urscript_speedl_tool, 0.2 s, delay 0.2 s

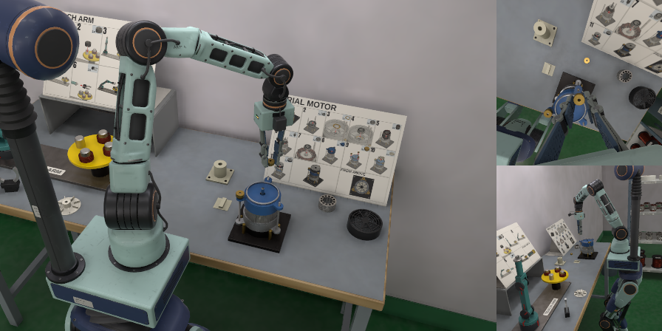R 92 828 1066, 1 100 0, 94 -1 35, 23. Base. Camera 1057, 2 63 78, 100 -3 0

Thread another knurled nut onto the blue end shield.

speedl(in_tool([0.001, -0.002, 0.008, 0.00, 0.00, 0.00]), a=5)
rq_move(230)
set_base([0.000, 0.000, 0.00])
